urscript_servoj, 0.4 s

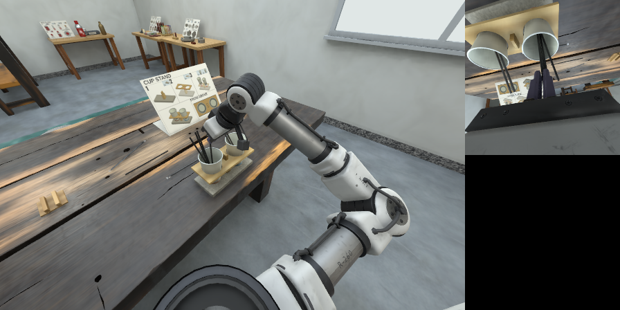R joints 75 86 -59 124 96 -85 13, 688 -45 231, 45 33 -83, -59 81 0, 5. Torso joints 549. Base. Camera 251 -18 566, 71 -15 -68, -21 -98 0
servoj([1.3122, 1.4925, -1.0320, 2.1578, 1.6767, -1.4792, 0.2326])
rq_move(244)
set_torso([0.549])
set_base([0.000, 0.000, 0.0000])

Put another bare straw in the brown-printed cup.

servoj([1.2665, 1.5060, -1.0989, 2.1288, 1.6496, -1.5082, 0.2425])
rq_move(255)
set_base([0.000, 0.000, 0.0003])
